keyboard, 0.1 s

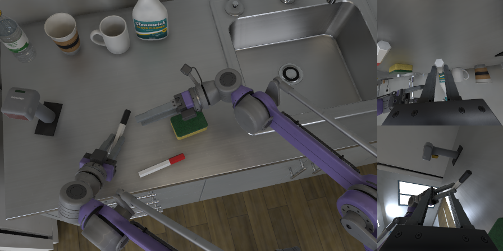R -102 827 330, -93 19 -32, 12 97 22, 45. L -181 898 299, 21 57 79, -97 0 26, 17. Camera 945, 2 93 36, 100 -2 0

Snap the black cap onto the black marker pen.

R> d8 r8 w3 e1 j1 L> f8 x17
